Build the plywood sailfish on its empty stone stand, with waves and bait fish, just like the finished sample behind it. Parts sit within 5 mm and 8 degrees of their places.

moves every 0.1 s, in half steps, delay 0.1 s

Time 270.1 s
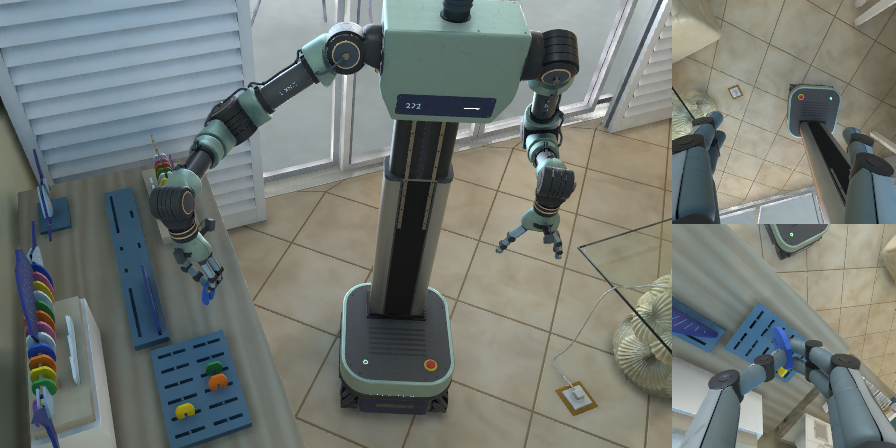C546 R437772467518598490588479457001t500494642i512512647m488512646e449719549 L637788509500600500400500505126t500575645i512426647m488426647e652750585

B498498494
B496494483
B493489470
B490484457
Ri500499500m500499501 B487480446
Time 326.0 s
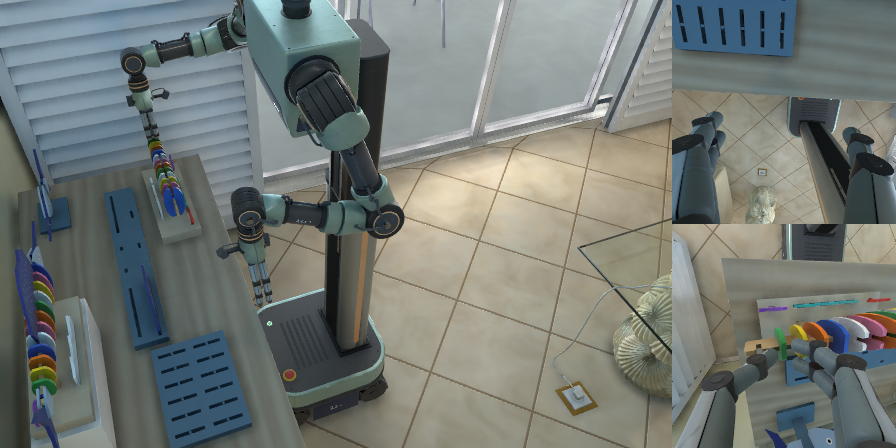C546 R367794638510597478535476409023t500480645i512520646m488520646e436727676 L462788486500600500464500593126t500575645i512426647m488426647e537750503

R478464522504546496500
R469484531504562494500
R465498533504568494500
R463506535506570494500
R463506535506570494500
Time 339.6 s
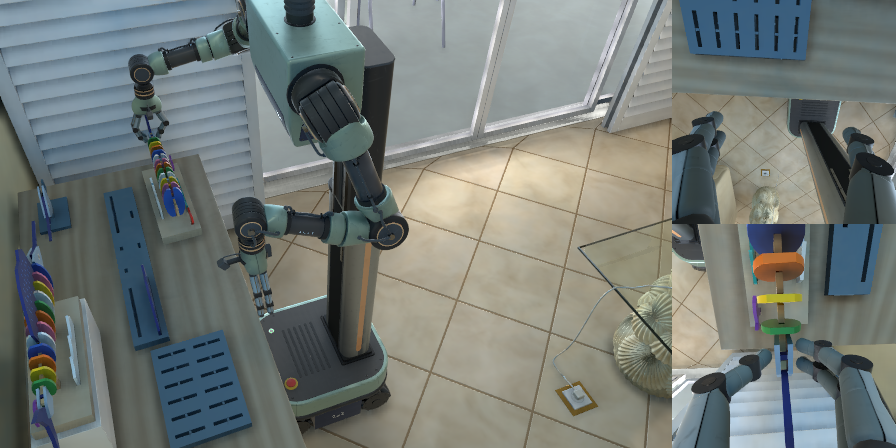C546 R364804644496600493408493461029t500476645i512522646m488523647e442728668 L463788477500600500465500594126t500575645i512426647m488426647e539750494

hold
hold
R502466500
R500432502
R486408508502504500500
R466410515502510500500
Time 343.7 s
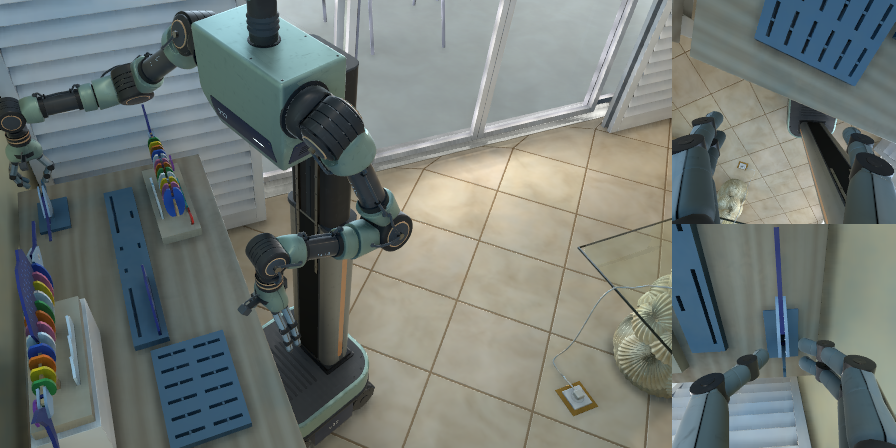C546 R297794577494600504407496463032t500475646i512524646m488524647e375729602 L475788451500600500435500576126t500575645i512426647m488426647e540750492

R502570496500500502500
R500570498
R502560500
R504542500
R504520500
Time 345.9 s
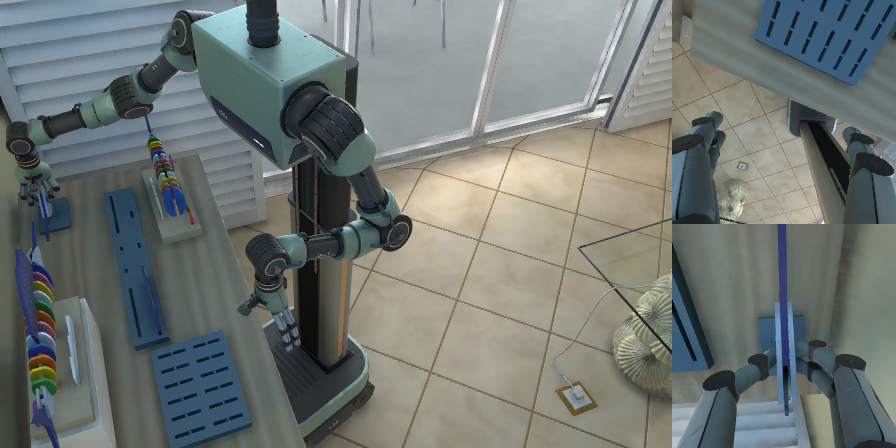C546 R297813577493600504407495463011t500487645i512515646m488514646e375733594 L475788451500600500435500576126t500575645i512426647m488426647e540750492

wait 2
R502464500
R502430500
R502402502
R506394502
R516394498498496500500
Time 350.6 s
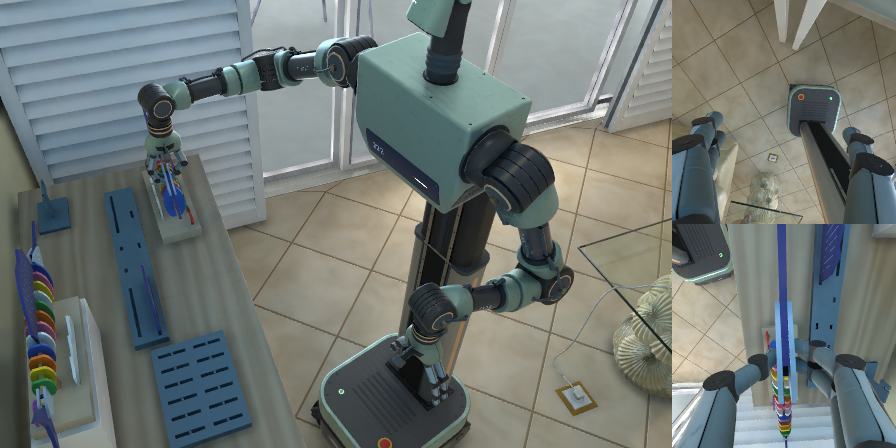C546 R399771557496600499408495461011t500487645i512515646m488514646e470714599 L554788420500600500441500581126t500575645i512426647m488426647e622750456

R510556512
R506560504500500502500
R504558498
R502546500
R502524500
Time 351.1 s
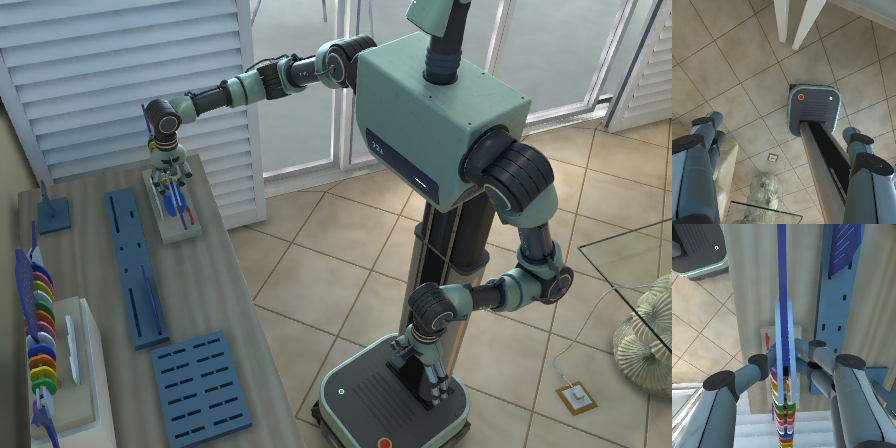C546 R400785559494600499409495460011t500487645i512515646m488514646e474722596 L554788420500600500441500581126t500575645i512426647m488426647e622750456

hold
Rt500528485m500476488
R504496500
R502498500
R502512500
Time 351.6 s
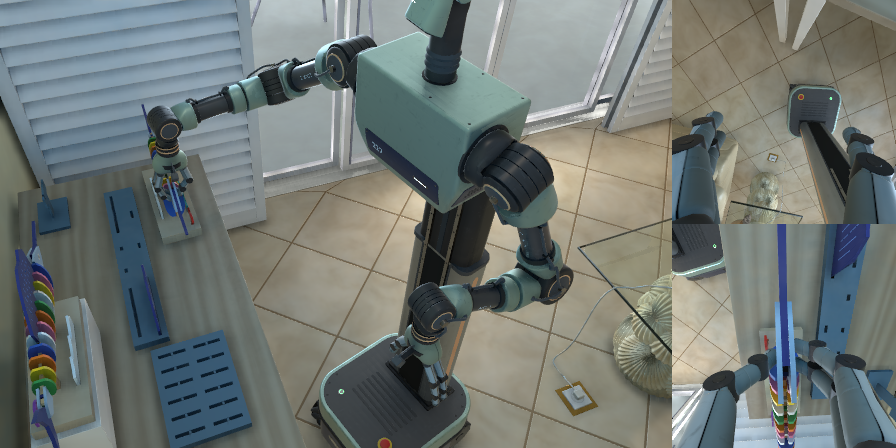C546 R400788559494600499409494460011t500487645i512515646m488514646e474723595 L554788420500600500441500581126t500575645i512426647m488426647e622750456

R502526500502498500500
R504540498
R504544498
R504540500
R502532500
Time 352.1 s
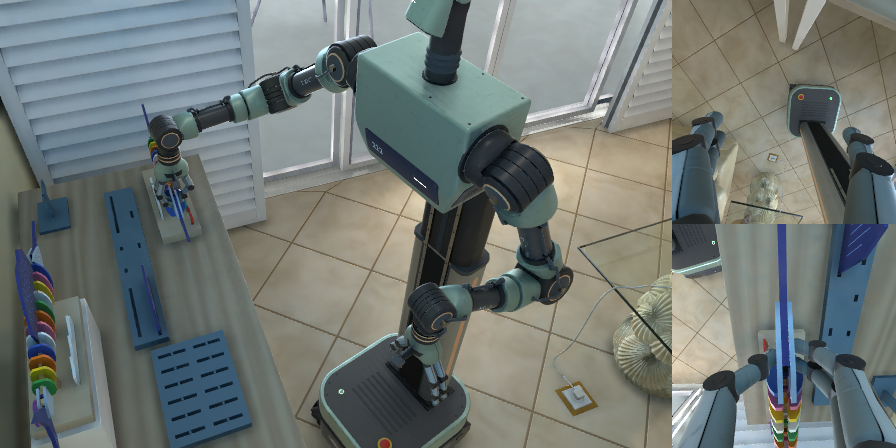C546 R400797559495600500409495459011t500487645i512515646m488514646e476729590 L554788420500600500441500581126t500575645i512426647m488426647e622750456

R502520498504500502500
R504514496506500504500
R504508496508500504500
R504508498508500504500
hold
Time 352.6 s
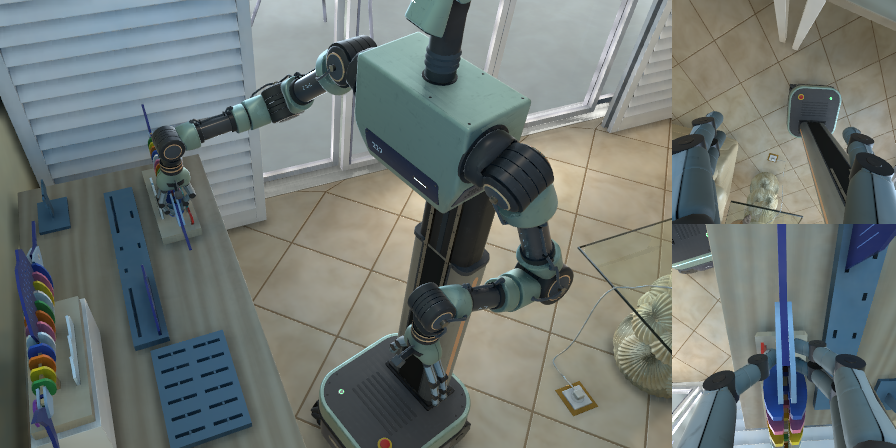C546 R400802559493600505409495459011t500487645i512515646m488514646e477732587 L554788420500600500441500581126t500575645i512426647m488426647e622750456

hold
hold
Rt500515494i500488495m500488495
Rt500501500i500499500m500499500
Rt500499500i500501500m500501500
Rt500498500i500503500m500502500
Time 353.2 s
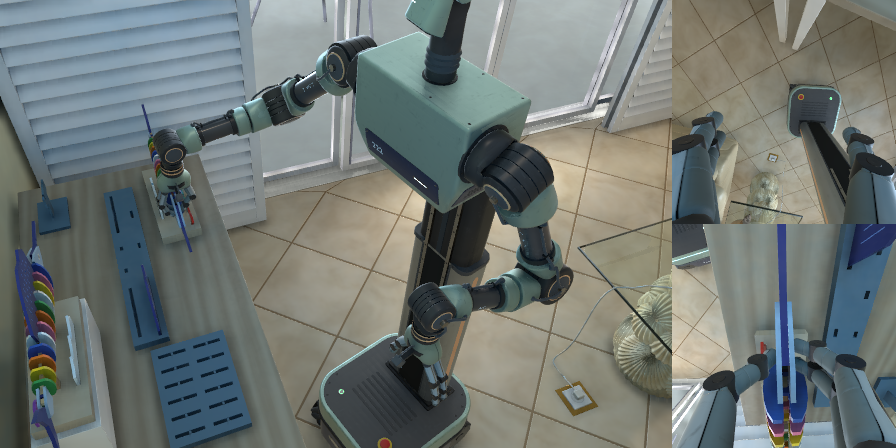C546 R400802559492599506409495458015t500485646i512517647m488516647e477732587 L554788420500600500441500581126t500575645i512426647m488426647e622750456

Rt500497499i500503499m500503499
Rt500491500i500508500m500508500
Rt500491500i500506500
Rt500494500
Rm500502500
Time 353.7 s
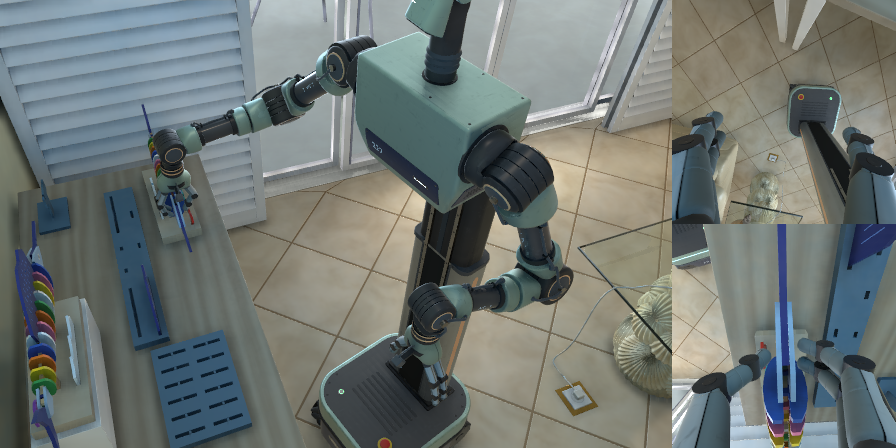C546 R400802559492599506409495458031t500475646i512524646m488523647e477733587 L554788420500600500441500581126t500575645i512426647m488426647e622750456

hold
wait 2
R502456500t500505500i500496500m500495500
R500418494
R497424468498502502500t500505500i500496500m500495500
R491462436496502502500t500504500i500496500m500496500
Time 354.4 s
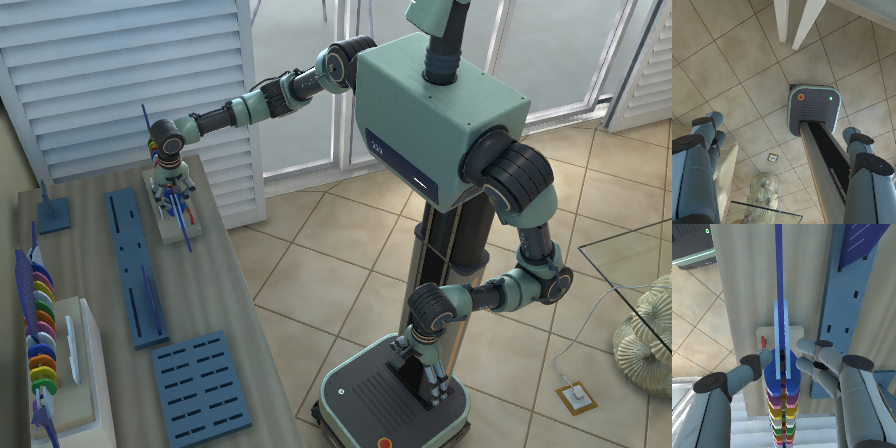C546 R399791556491599505409494459023t500480645i512521646m488520647e475728590 L554788420500600500441500581126t500575645i512426647m488426647e622750456

R486496410494502504500t500501500i500501500m500499500
R482514400494502506500t500507498i500495499m500495499 L502500498
R484524398494502506500t500501500i500497500m500499500
R484522400492502508500t500506498i500496499m500495499
R484522402492502508500t500498501i500499501m500501501
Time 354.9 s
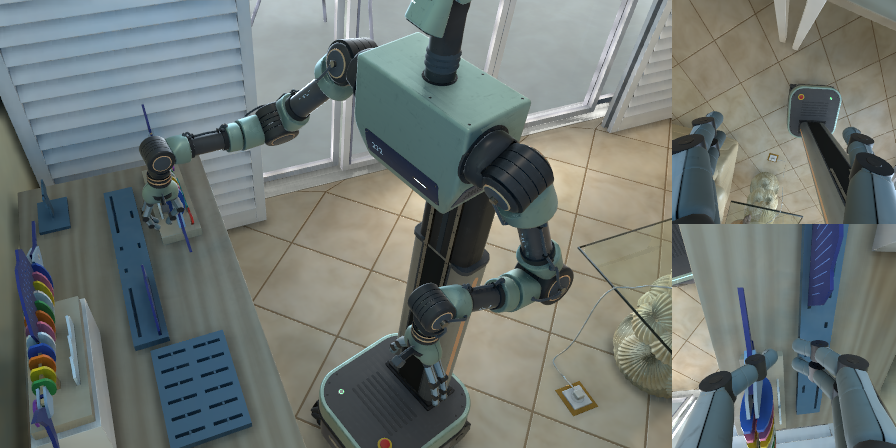C546 R394795532487599500409488461014t500485645i512516646m488516646e473739568 L554788420500600500441500581126t500575645i512426647m488426647e622750456

R484522400492504508500i500500501
R484522398494504508500
R484522402494502508500m500501500
R485520414494502506500
R489516430494502504500
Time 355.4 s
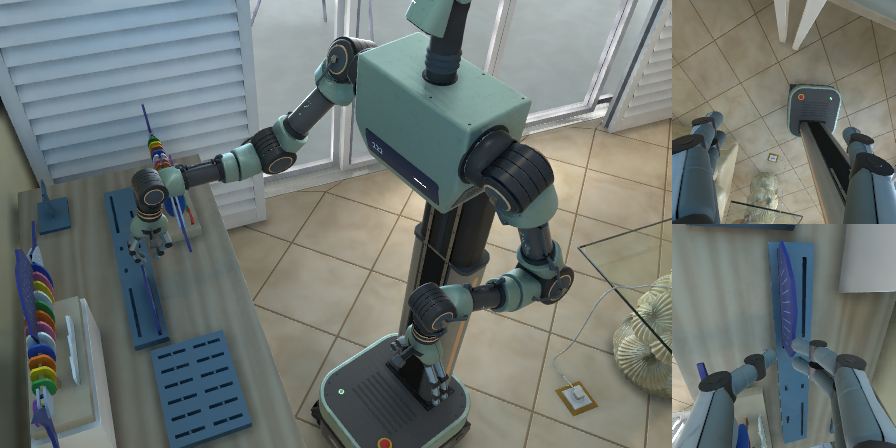C546 R390801506482598494409481464017t500483645i512517647m488517647e471741546 L555788420500600500441500581126t500575645i512426647m488426647e623750456

R495506460
R500500488498500502500
hold
R502498504
R500500502
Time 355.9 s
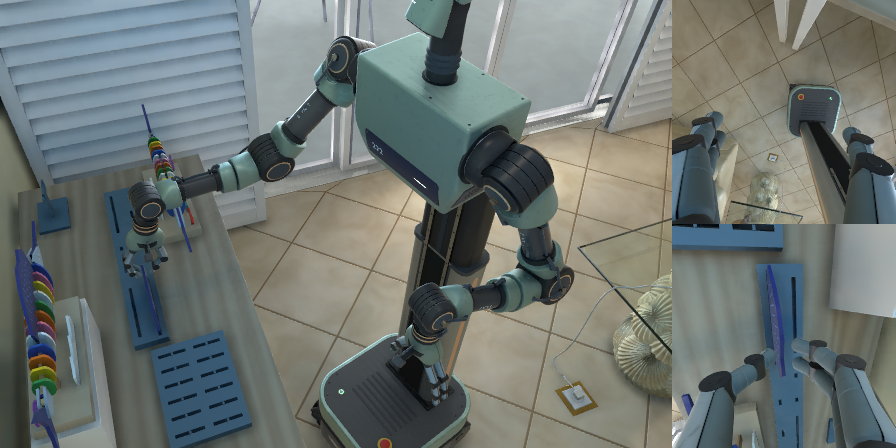C546 R389802501480598493409479465017t500483645i512517647m488517647e471740542 L555788420500600500441500581126t500575645i512426647m488426647e623750456

R500520500
R500540500500498500500
R500552500
R502552502
R506542502
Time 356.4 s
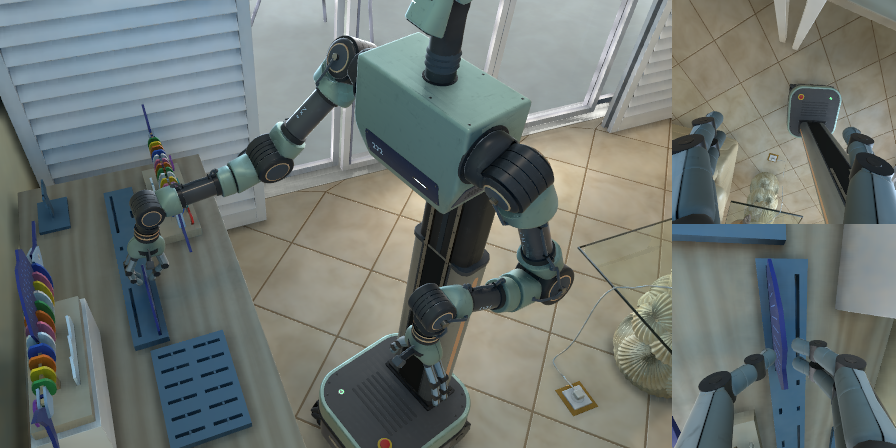C546 R388812501481598493409479464017t500483645i512516647m488517647e470739539 L554788420500600500441500581126t500575645i512426647m488426647e623750456

R506526502
R504512502
hold
R502498500
hold
Rt500510499i500495500m500495500
Rt500515497
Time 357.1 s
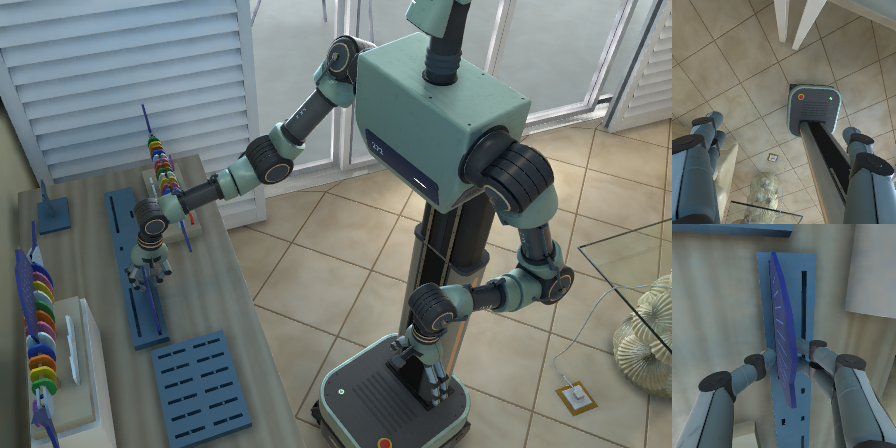C546 R389816501480598492409479464017t500483645i512516647m488517647e470739538 L555788420500600500441500581126t500575645i512426647m488426647e623750456

Rm500495500
hold
Rt500509496i500496499m500496499
Rt500512493i500494498m500494498
Rt500514492i500491497m500492497
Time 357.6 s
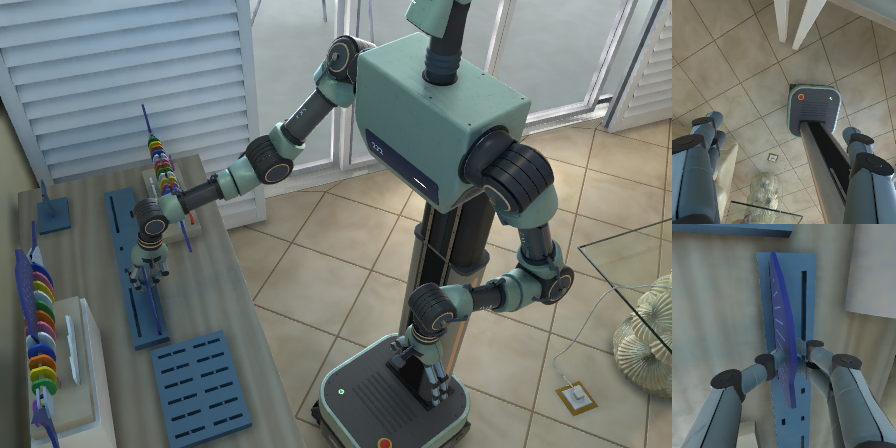C546 R389816501480598492409479464002t500495644i512514647m488514647e470739538 L555788420500600500441500581126t500575645i512426647m488426647e623750456

Rt500514492i500489496m500490496
Rt500514492i500487495m500487495
Rt500514492i500485494m500485494
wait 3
R502460502
R502420502
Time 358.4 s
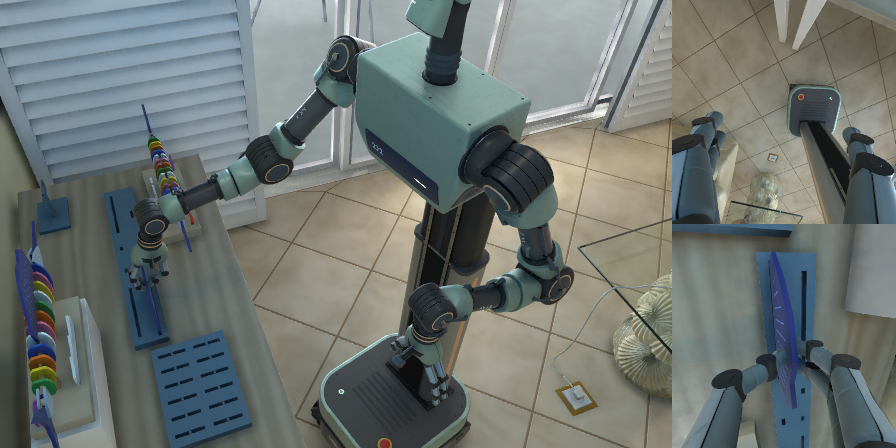C546 R389814502481598493409479464000t500496643i512513647m488513647e471740539 L554788420500600500441500581126t500575645i512426647m488426647e623750456

R502390502500502502500
R504386506500506500500
R502382518500518500500
R499390532500532500500
R499414550500550500500
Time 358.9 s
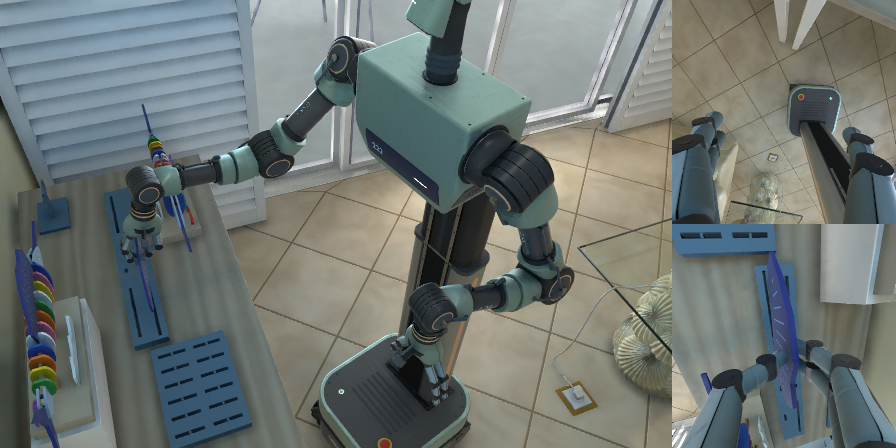C546 R389786505479598495406478475000t500496643i512513647m488513647e470740546 L555788420500600500441500581126t500575645i512426647m488426647e623750456

R499434562500564500500
R501460568500570498500
R499474570500572500500
R499482570500574500500
R499484568500570500500
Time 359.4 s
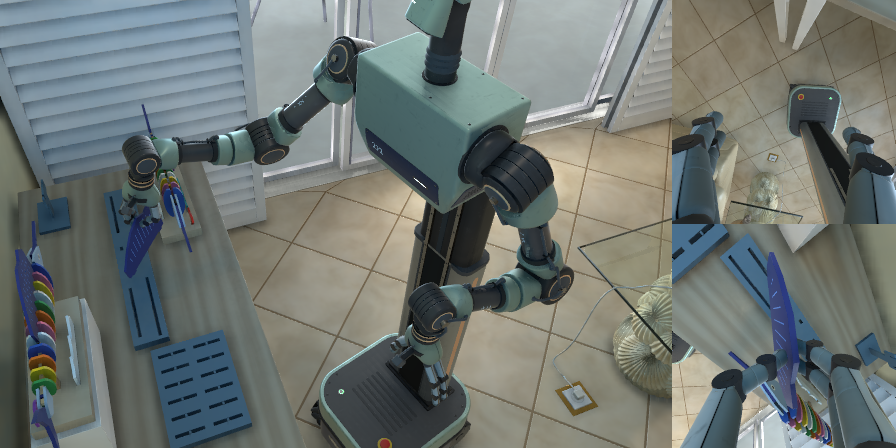C546 R388776522480598508408478534000t500496643i512513647m488513647e467737556 L555788420500600500441500581126t500575645i512426647m488426647e623750456

R499484568500570500500
R499484568500572500500
R499484568500572500500
R499484570500572500500
R499484570500572500500
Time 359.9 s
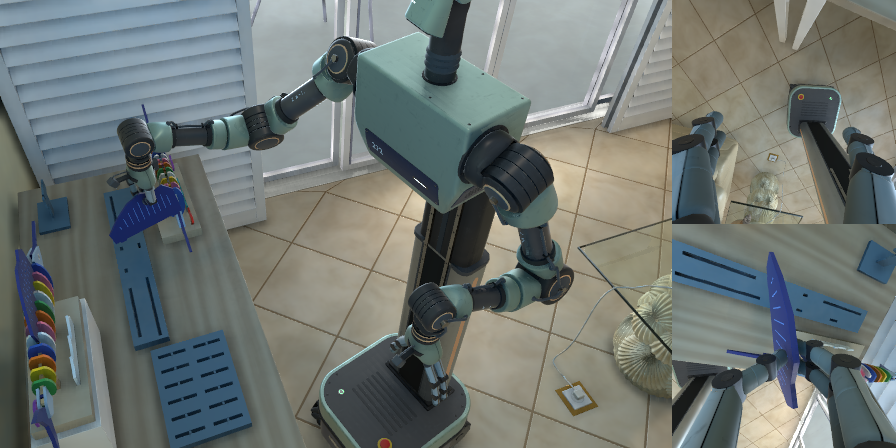C546 R387772540489598518447479582000t500496643i512513647m488513647e464732564 L554788420500600500441500581126t500575645i512426647m488426647e623750456

R499482568500570500500
R497482568500570500500
R499482570500572500500
R499484570500572500500
R499484570502570500500
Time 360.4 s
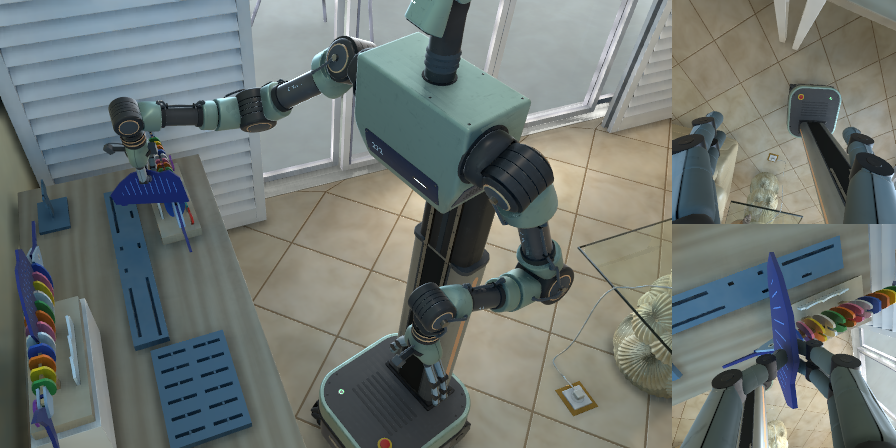C546 R387769558502598521505479598000t500496643i512513647m488513647e460724572 L554788420500600500441500581126t500575645i512426647m488426647e623750456

R499482570502572500500
R499482570500572502500
R499482570500570502500
R499482568500570500500
R501482570500572500500
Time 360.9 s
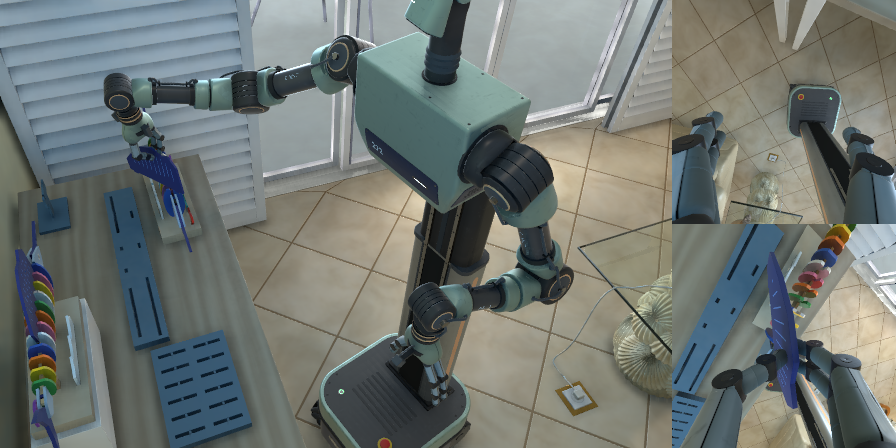C546 R386765576514598516562479575000t500496643i512513647m488513647e456715578 L554788420500600500441500581126t500575645i512426647m488426647e623750456

R501484568500568502500
R501484562502562502500
R501486548502550500500
R502492528500528500500
R502494510500510500500
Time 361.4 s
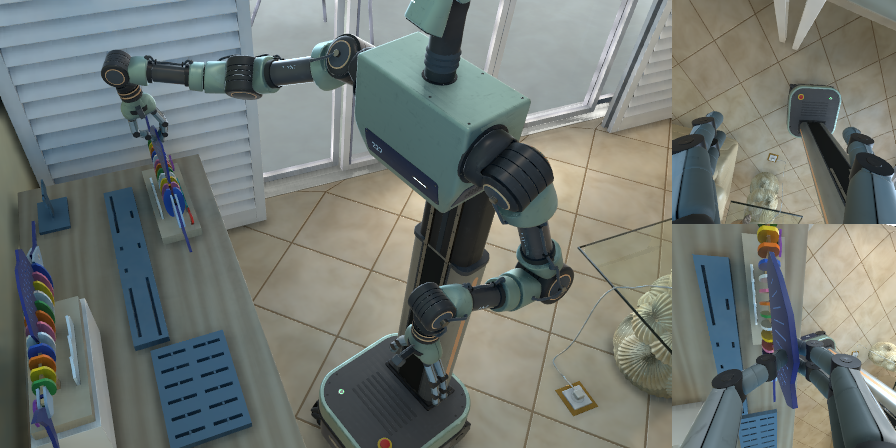C546 R385762590520598508590479538000t500496643i512513647m488513647e453708581 L554788420500600500441500581126t500575645i512426647m488426647e623750456

hold
R504496498
hold
hold
R504518498502500496500
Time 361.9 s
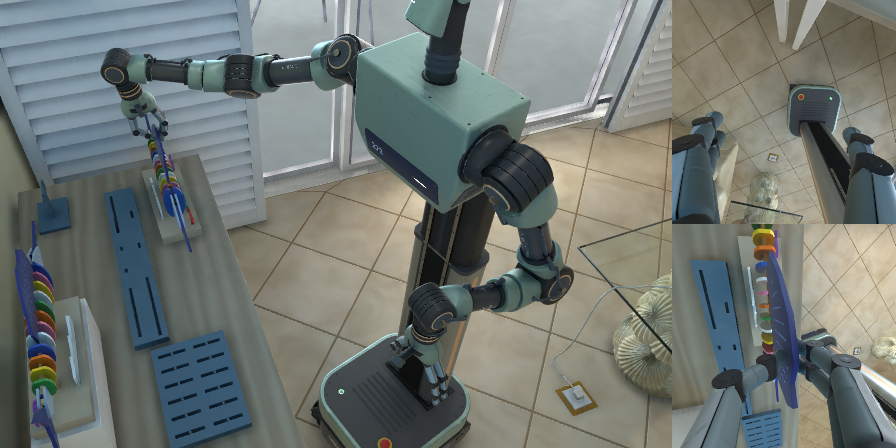C546 R385762590520598508590479537000t500496643i512513647m488513647e453708581 L554788420500600500441500581126t500575645i512426647m488426647e623750456

R504536496504500494500
R504532494504500494500
hold
hold
hold
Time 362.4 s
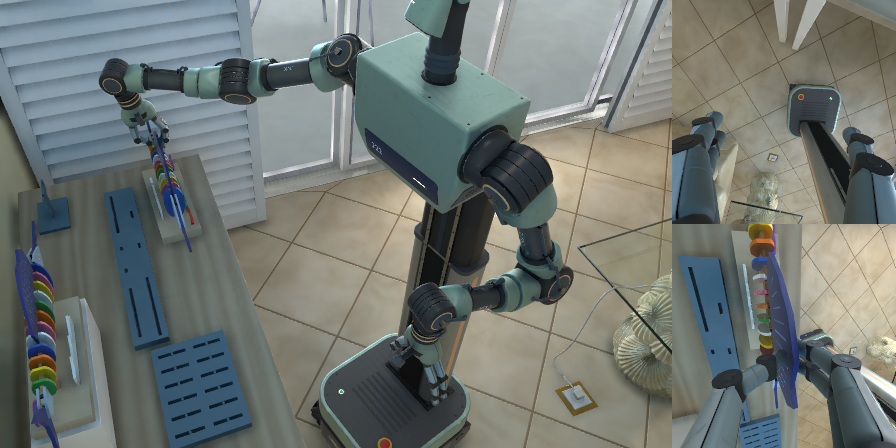C546 R385768589523597510589475537000t500496643i512513647m488513647e451708576 L554788420500600500441500581126t500575645i512426647m488426647e623750456

hold
hold
R504496498
R504496498
hold
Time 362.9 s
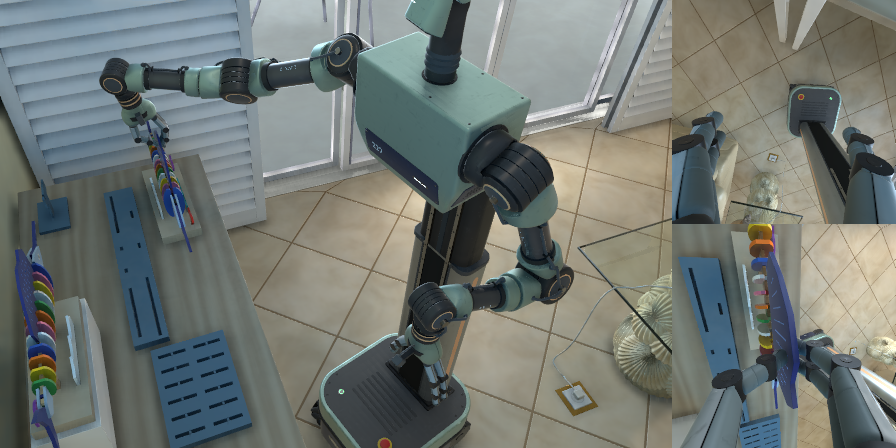C546 R386768589523597510589475537000t500496643i512513647m488513647e451708576 L554788420500600500441500581126t500575645i512426647m488426647e623750456

hold
R504506500
R504518500
R502528498500500498500
R502530498
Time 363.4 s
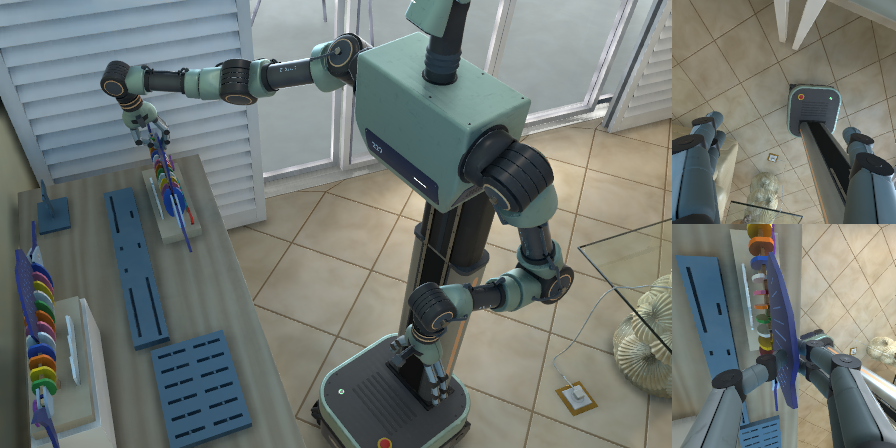C546 R386772590524597510589474537000t500496643i512513647m488513647e451708574 L555788420500600500441500581126t500575645i512426647m488426647e623750456

R500530496
R502526498
R502516498
R504504500
hold
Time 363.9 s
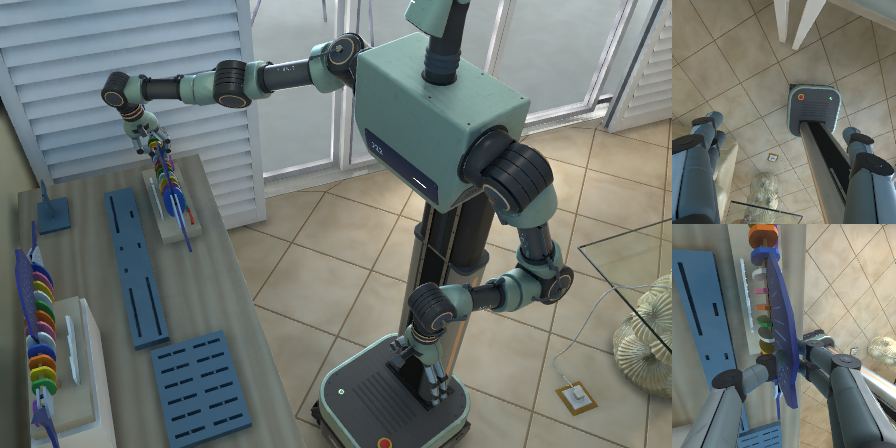C546 R385778589524596510589474537000t500496643i512513647m488513647e448707570 L554788420500600500441500581126t500575645i512426647m488426647e623750456

hold
Rt500490502i500508500m500508500
Rt500481504i500512500m500512500
Rt500480503i500511499m500511499
Rt500489502
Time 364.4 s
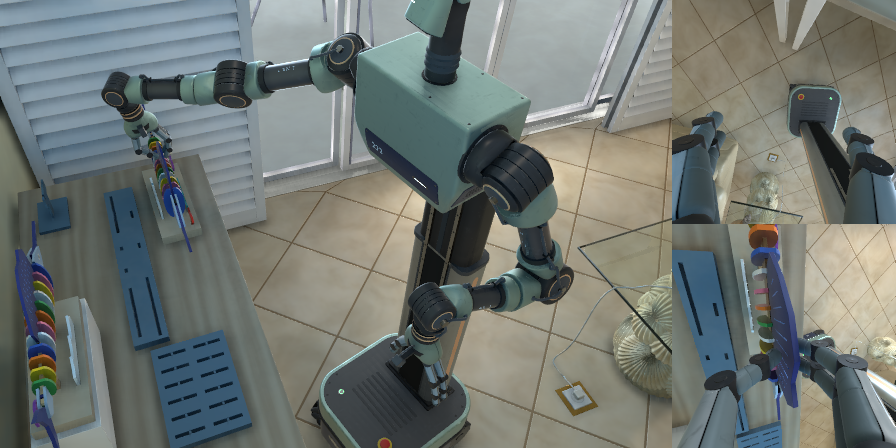C546 R385778589524597510589474537024t500481646i512522647m488522647e449707570 L554788420500600500441500581126t500575645i512426647m488426647e623750456

Rt500502500i500501500m500501500
Rt500507499i500498500m500498500
Rt500507499i500497500m500497500
hold
hold
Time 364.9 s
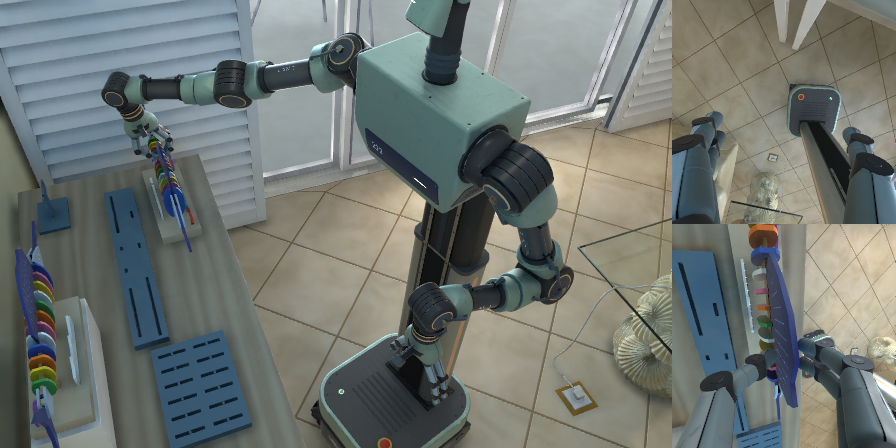C546 R385778589524597510589474537019t500485645i512522647m488522647e449707570 L554788420500600500441500581126t500575645i512426647m488426647e623750456

Rt500501500
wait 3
R504478500t500493500i500499500m500499500
R504458500t500485500i500507500m500507500
R504438500t500478500i500516500m500516500
R506426504t500474500i500523500m500523500
